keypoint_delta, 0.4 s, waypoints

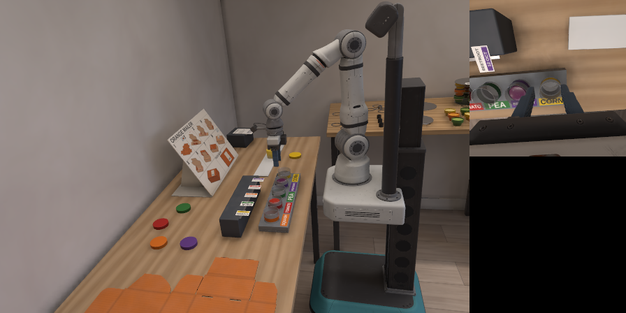R 96 624 1349, 0 100 -1, 27 1 96, 46. Base. Camera 730, -5 39 92, 99 13 0

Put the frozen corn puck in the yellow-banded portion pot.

R494501649498500493502499508 B500500500
